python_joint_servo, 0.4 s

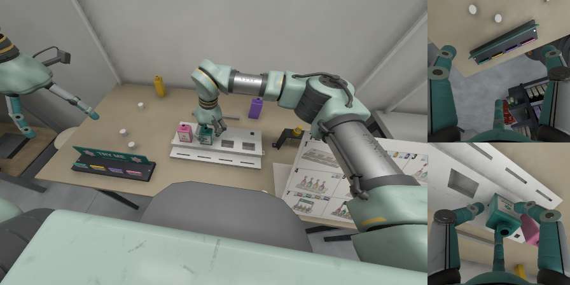R joints 86 1 -91 84 -127 105 140, 471 92 919, 0 3 -100, -1 100 3, 58, tips 0 -36 146, 32 19 146, -32 19 147. L joints 131 83 -105 115 -132 144 -108, 334 460 1100, -1 0 -100, 9 -100 0, 142, tips 0 82 147, 71 -41 147, -71 -41 147. Torso joints 367. Base. Head 9 55. Camera 97 14 1391, 57 8 -82, 15 -99 0
right.servo_j([1.504, 0.011, -1.589, 1.469, -2.215, 1.831, 2.446])
right.gripper.move(0.058)
right.move_thumb(0.000, -0.036, 0.146)
right.move_index(0.032, 0.019, 0.146)
right.move_middle(-0.032, 0.019, 0.147)
left.servo_j([2.281, 1.450, -1.836, 2.000, -2.299, 2.515, -1.890])
left.gripper.move(0.142)
left.move_thumb(0.000, 0.082, 0.147)
left.move_index(0.071, -0.041, 0.147)
left.move_middle(-0.071, -0.041, 0.147)
torso.move(0.367)
base.move(0.000, 0.000, 0.000)
head.move(0.149, 0.952)

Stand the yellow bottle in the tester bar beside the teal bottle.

right.servo_j([1.579, 0.013, -1.559, 1.474, -2.170, 1.884, 2.423])
right.move_thumb(0.000, -0.037, 0.146)
right.move_middle(-0.032, 0.019, 0.146)
